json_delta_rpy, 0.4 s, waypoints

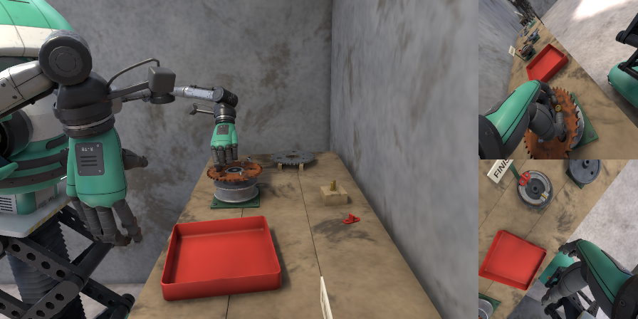R 451 -336 1046, 1 74 -67, -1 -67 -74, 96, tips 15 -12 123, 21 106 124, 4 106 125, -13 107 122, -28 104 102. L 505 132 910, 0 0 -100, 1 100 0, 10, tips 18 -29 106, 17 -65 108, 6 -43 74, -10 -40 66, -21 -39 59. Base. Camera 654 -775 1249, -10 94 -32, 99 8 -7

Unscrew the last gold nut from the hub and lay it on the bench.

{"right": {"position": {"x": 0.1, "y": -0.6, "z": -0.3}, "rotation": {"roll": 0.1, "pitch": 0.0, "yaw": 0.0}, "thumb": {"thumb_x": -0.1, "thumb_y": 0.1, "thumb_z": 0.0}, "index": {"index_x": 0.0, "index_y": -0.1, "index_z": 0.0}, "ring": {"ring_x": 0.0, "ring_y": -0.1, "ring_z": 0.0}, "little": {"little_x": 0.0, "little_y": -0.1, "little_z": 0.0}}, "left": {"position": {"x": -1.7, "y": -2.0, "z": 0.8}, "rotation": {"roll": 0.1, "pitch": -0.1, "yaw": -47.8}, "grip": 0.11, "index": {"index_x": -0.1, "index_y": 0.2, "index_z": -0.1}, "middle": {"middle_x": -0.1, "middle_y": -0.1, "middle_z": 0.2}, "ring": {"ring_x": 0.0, "ring_y": 0.0, "ring_z": 0.2}, "little": {"little_x": 0.6, "little_y": -0.3, "little_z": 0.1}}}
